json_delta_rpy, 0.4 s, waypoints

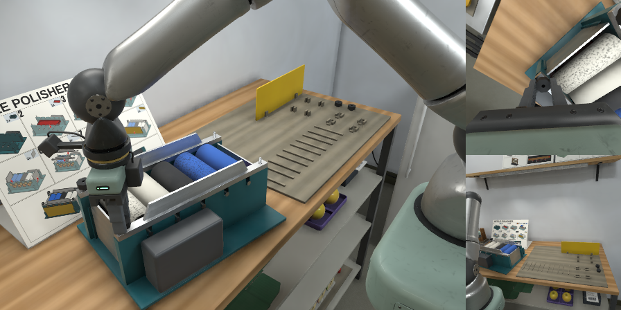R 496 376 974, 0 0 -100, 66 -76 0, 25. Base. Camera 36 661 1408, 53 -68 -52, -79 -61 0

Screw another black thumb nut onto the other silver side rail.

{"arm": {"position": {"x": 0.9, "y": 0.5, "z": -1.1}, "rotation": {"roll": -0.1, "pitch": 0.1, "yaw": -51.4}, "grip": 0.14}}
